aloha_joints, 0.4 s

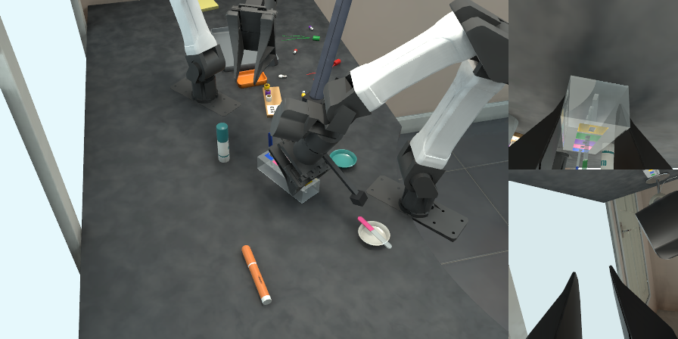R joints 85 -26 119 30 144 28, 212 -22 251, 85 41 -32, -44 90 -1, 33. L joints 51 -16 143 34 68 -46, 179 99 20, -10 -47 -87, 98 -18 -2, 50. Camera 800 495 768, -55 -47 -69, -64 77 -1
[0.882, -0.273, 2.488, 0.597, 1.180, -0.800, 0.66, 1.481, -0.451, 2.077, 0.529, 2.516, 0.485, 0.44]

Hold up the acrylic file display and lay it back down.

[0.882, -0.272, 2.496, 0.574, 1.179, -0.800, 0.99, 1.481, -0.451, 2.077, 0.529, 2.516, 0.485, 0.44]
